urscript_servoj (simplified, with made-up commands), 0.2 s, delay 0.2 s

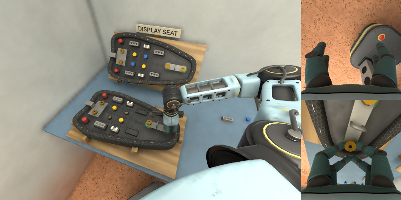R joints 74 73 -99 132 -110 81 -88, 323 -259 906, -4 -7 -100, 87 -49 0, 23, tips 19 -21 131, 19 19 131, -19 7 128, -19 -7 128. L joints -21 28 -41 51 -163 18 -30, 63 318 485, 0 0 -100, 48 -88 0, 112, tips 19 66 131, 19 -66 131, -19 -66 131, -19 66 131. Torso joints 756. Base. Head -29 50. Camera 118 -37 1452, 56 -31 -77, -48 -88 0
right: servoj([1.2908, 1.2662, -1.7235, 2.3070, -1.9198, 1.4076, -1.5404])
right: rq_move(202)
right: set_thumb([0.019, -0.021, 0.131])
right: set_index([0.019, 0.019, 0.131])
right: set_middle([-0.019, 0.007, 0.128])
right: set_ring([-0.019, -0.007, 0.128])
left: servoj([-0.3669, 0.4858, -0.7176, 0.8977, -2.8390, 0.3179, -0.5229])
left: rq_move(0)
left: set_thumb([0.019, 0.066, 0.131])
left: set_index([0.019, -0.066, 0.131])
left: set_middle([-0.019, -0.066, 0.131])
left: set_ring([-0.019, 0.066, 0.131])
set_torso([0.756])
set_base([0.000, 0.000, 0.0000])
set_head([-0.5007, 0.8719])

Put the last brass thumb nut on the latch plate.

right: servoj([1.2550, 1.2713, -1.6903, 2.3065, -1.8570, 1.3698, -0.5499])
right: rq_move(237)
right: set_thumb([0.019, -0.018, 0.130])
right: set_index([0.019, 0.016, 0.130])
right: set_middle([-0.019, 0.005, 0.127])
right: set_ring([-0.019, -0.004, 0.127])
left: servoj([-0.3642, 0.4840, -0.7195, 0.8921, -2.8370, 0.3154, -0.5245])
